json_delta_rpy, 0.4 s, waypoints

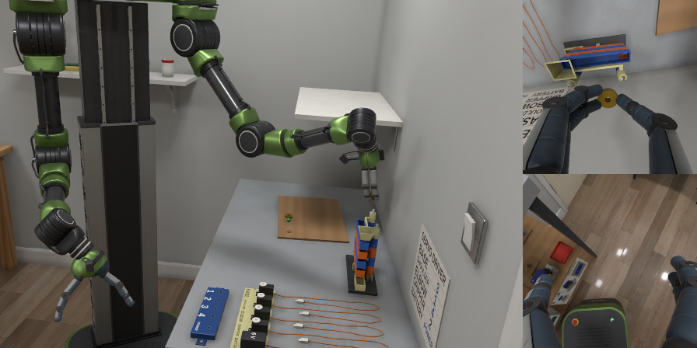R 488 -168 810, 50 0 -87, 0 -100 0, 126, tips 0 -88 137, 12 87 139, -12 87 139. L 550 619 1060, 11 20 -97, -71 70 6, 18, tips 0 17 144, 12 -18 146, -12 -18 146. Base. Camera 1577 -265 1556, -84 42 -33, 43 90 5

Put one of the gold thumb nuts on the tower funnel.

{"right": {"thumb": {"thumb_x": 0.0, "thumb_y": -0.4, "thumb_z": -0.3}, "index": {"index_x": 0.0, "index_y": 0.2, "index_z": 0.3}, "middle": {"middle_x": 0.0, "middle_y": 0.4, "middle_z": -0.7}}, "left": {"position": {"x": 79.0, "y": -23.1, "z": -4.6}, "rotation": {"roll": -13.4, "pitch": 3.5, "yaw": 3.7}, "grip": 0.03, "thumb": {"thumb_x": 0.0, "thumb_y": -9.4, "thumb_z": -3.3}, "index": {"index_x": 0.0, "index_y": 8.3, "index_z": -2.5}, "middle": {"middle_x": 0.0, "middle_y": 8.2, "middle_z": -2.5}}, "base": {"forward": 0.0, "left": -0.1, "turn_left": 0.0}}
